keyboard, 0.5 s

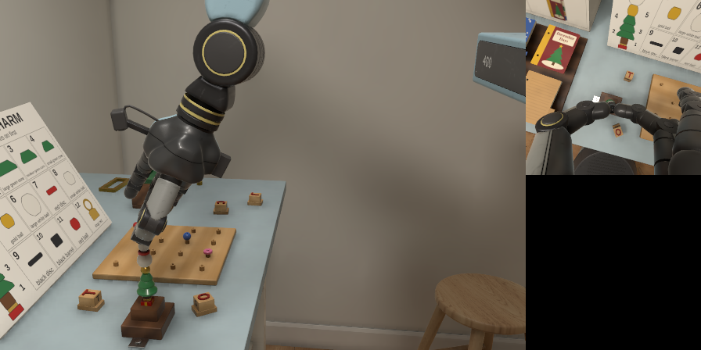R -171 307 686, -47 88 -2, -11 -4 99, 5, tips 0 -17 158, 30 110 168, 0 11 160, -30 111 168. Base. Camera 1261, 0 31 95, 100 0 0

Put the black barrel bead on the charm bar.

> f1 z4 thumb 0 -5 1 middle 0 5 2
